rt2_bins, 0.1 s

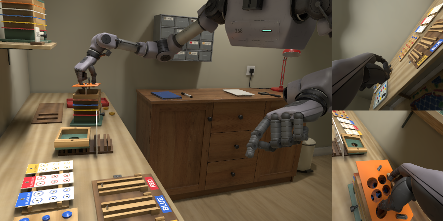R 503 -583 172, -9 2 -100, 98 17 -9, 26, tips 14 15 125, 22 67 125, 5 44 65, -12 41 58, -27 39 52. L 472 387 185, 43 30 -85, -90 25 -36, 0, tips 32 -78 94, 26 -110 121, 5 -40 64, -11 -38 59, -27 -36 54. Base. Camera 926 629 396, -58 -78 -26, -81 58 5

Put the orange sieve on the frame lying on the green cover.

0 128 128 138 128 128 128 227 127 126 128 128 130 129 128 128 128 128 129 127 128 128 128 128 128 128 128 128 128 255 128 128 128 128 128 128 128 128 128 128 128 128 128 128 128 128 128 128
